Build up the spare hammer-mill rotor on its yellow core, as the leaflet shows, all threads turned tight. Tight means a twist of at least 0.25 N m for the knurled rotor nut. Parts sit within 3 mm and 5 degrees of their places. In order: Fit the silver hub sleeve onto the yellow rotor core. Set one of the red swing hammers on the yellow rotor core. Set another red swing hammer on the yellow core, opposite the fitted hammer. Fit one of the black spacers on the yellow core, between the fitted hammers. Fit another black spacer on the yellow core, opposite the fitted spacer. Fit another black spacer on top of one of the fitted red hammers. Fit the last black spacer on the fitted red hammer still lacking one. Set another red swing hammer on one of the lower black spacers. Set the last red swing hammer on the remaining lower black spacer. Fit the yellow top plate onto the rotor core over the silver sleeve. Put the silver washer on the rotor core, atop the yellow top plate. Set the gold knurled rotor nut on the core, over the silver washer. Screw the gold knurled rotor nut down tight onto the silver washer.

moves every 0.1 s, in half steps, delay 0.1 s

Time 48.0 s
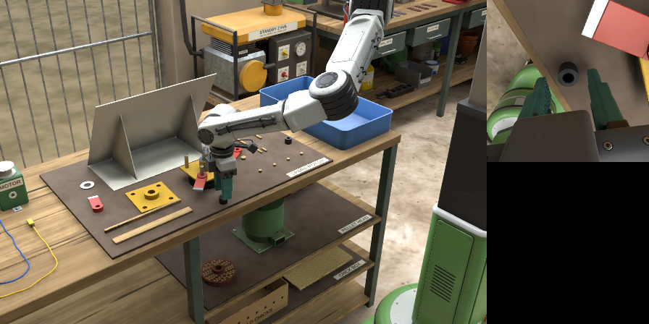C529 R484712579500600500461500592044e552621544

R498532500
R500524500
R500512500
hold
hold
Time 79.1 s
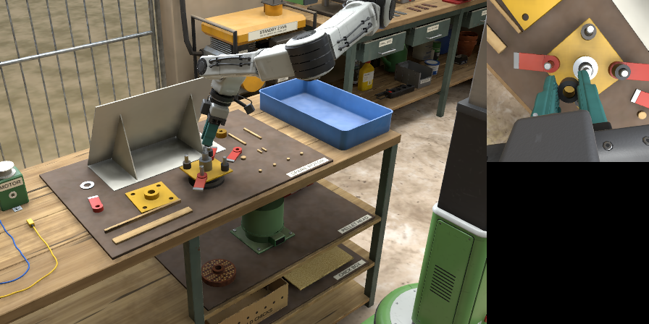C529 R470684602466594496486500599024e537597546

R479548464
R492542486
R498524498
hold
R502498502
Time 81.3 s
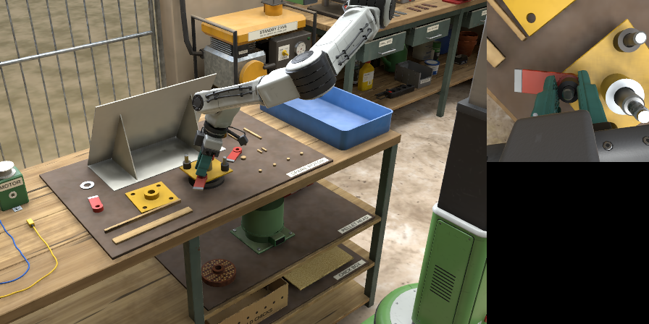C529 R466704596466594495486500599024e538609547

hold
hold
hold
hold
hold
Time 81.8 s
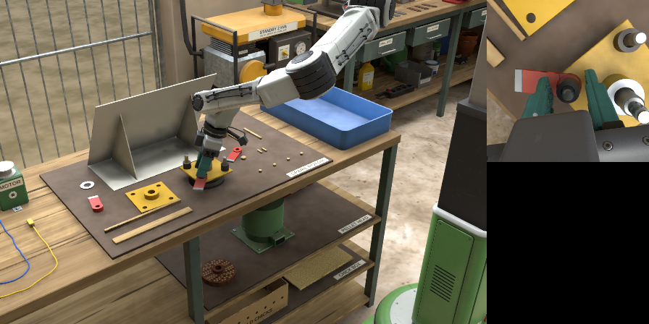C529 R466704596466594495486500599039e538609547

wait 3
R500476500
R500452502
R504426508502496500500
R512418522506488496500e498450492
R525434553512472490500
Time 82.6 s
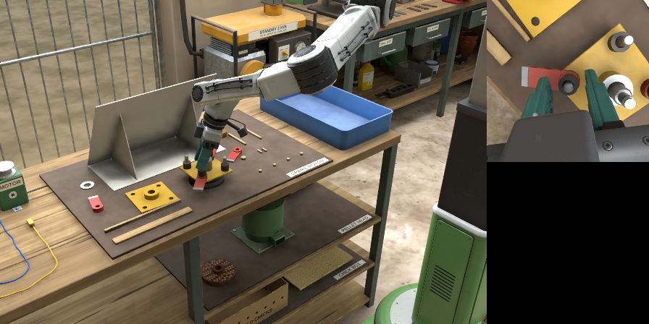C529 R466695596466594496485499599039e539605546

R540466585516458484500
R550492603518450482500
R550502605518446482504e459540537
R550508605516446480500e457546543
R550514605516446480500e457548549
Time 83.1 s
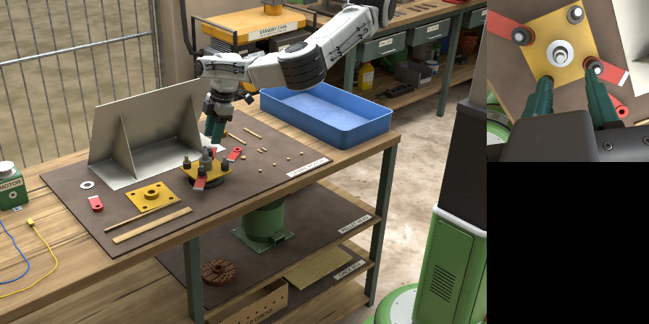C529 R476686617479598499450490586039e532606551

R550522603512446480500
R548532599510448480500
R544550591508452480500
R538564581506456482500e483570558
R529576559504468488500e493560548
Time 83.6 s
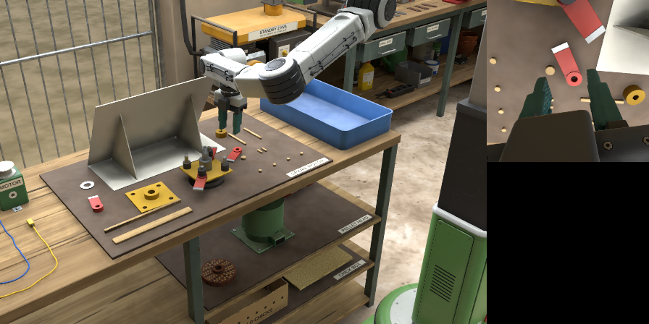C529 R490695645498600504413496549043e522625569

R517580534502482494500e503552534
R508566514502492496500e510540520
R502546506e508526510
R500524500e504510504
hold
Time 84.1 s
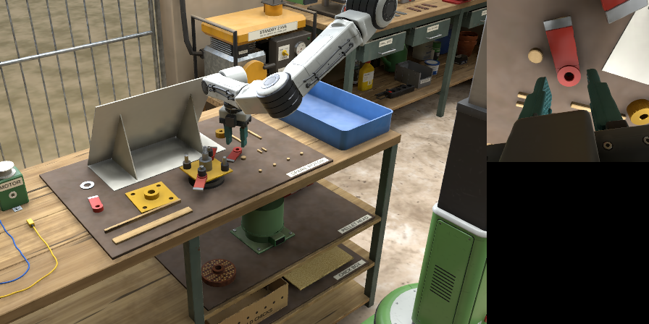C529 R493711652503600506407500538043e522634574

hold
R500498500
hold
R500506500
R500522500
R500530502500498500500
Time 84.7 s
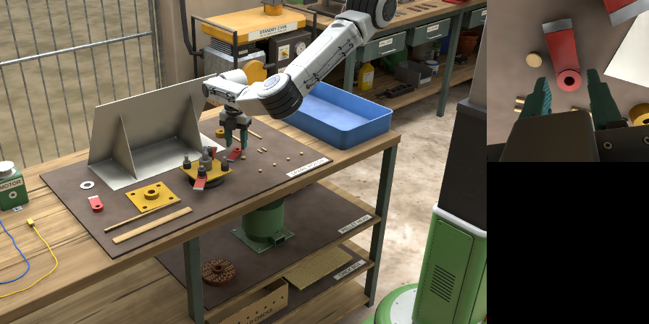C529 R493713652502600506408500538043e523634574

R500528502
R500518500
R500508500
R500502500
hold
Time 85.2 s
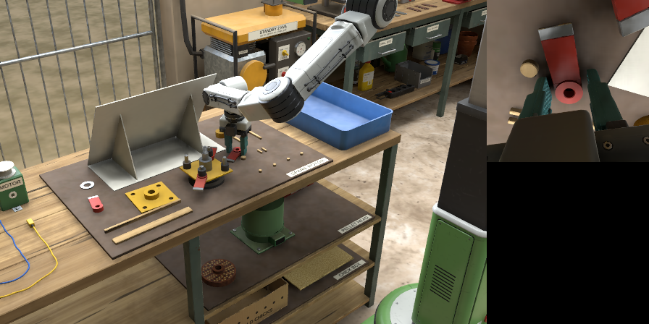C529 R493719652502600506407500537043e524637576

R500500500500500500476
hold
R500498500
hold
hold
hold
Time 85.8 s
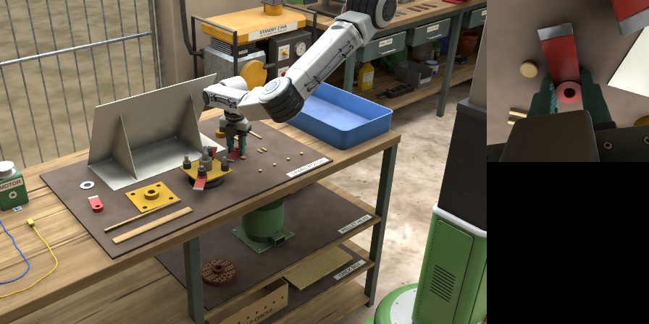C529 R493719652502600506407500537030e524637576

hold
hold
R500476500
R500450500
R500420500e484460484
R500402498500502500500e480450482
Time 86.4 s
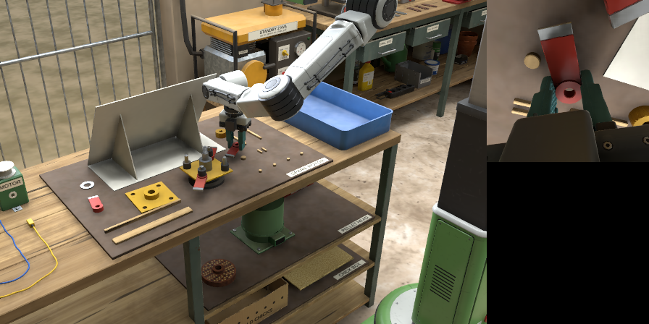C529 R493712652502600506407500537030e523636575

R498390494500506500500e482444478
R494392484500514500500e486440476
R473414459498534502500e493436468
R451440435498556504500e501438464
R432468423498570504500e507448466
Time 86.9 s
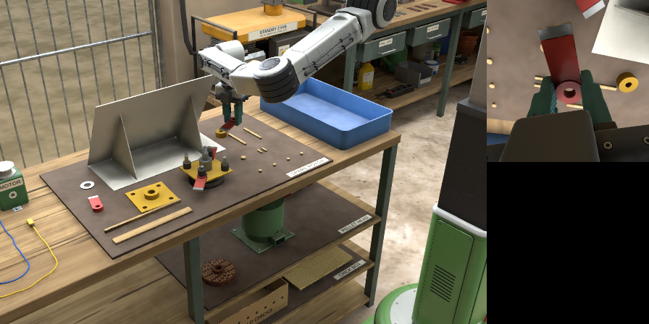C529 R489687646502600505415499553030e520621568

R420486420498574504500e504458478
R416498422496576504500e500466486
R414500422496578506500e496472494
R414500422496580504500e494476498
R418502424498578504500e492484504
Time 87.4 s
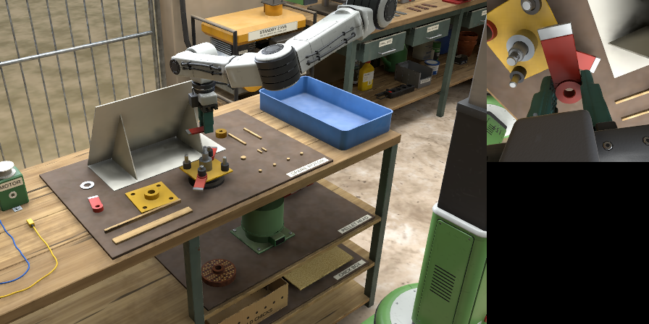C529 R468684626501600502468499595030e520610563

R429522435498566504500e492502510
R445542449498552502500e490512516
R469550471498532502500
R486542488
R498524500
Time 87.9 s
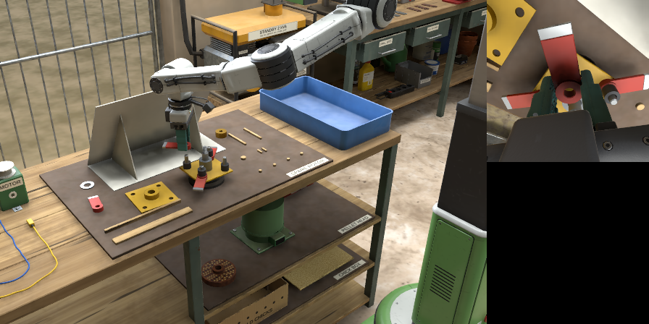C529 R454693613500600500513500599030e518611566

hold
hold
hold
hold
R502510500500502500500
R502522500
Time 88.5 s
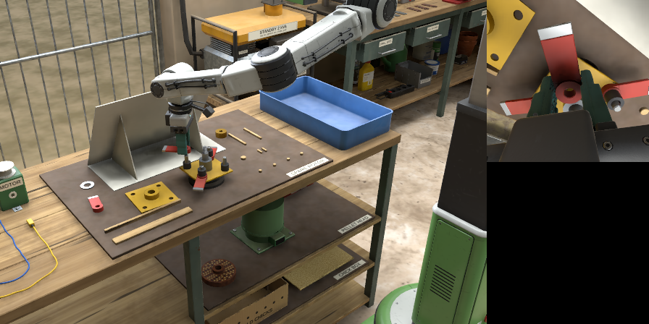C529 R454695613500600500513500599030e518613566

R500530500
R500530500
R500528500
R500522500
R500512500
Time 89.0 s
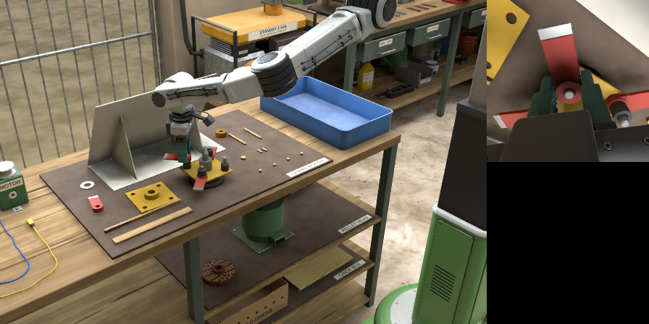C529 R453702613500600500514500599030e518617568

R502504500
hold
hold
hold
R500498500500500500514
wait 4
